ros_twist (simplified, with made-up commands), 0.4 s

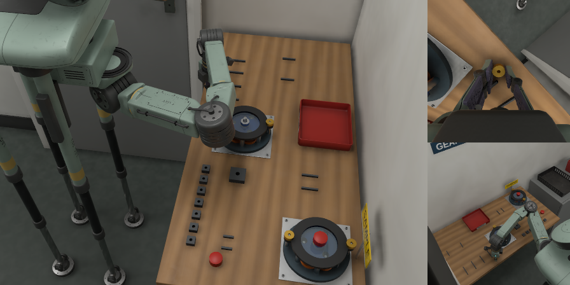R 487 206 22, 0 1 -100, -70 72 0, 24. Base. Camera 666 -957 1140, -10 65 -76, 99 15 0

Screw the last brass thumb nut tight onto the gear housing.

twist: {linear: {x: 0.000, y: 0.000, z: 0.019}, angular: {x: 0.00, y: 0.00, z: 0.00}}
gripper: {position: 0.013}
cmd_vel: {linear: {x: 0.000, y: 0.000}, angular: {z: 0.000}}
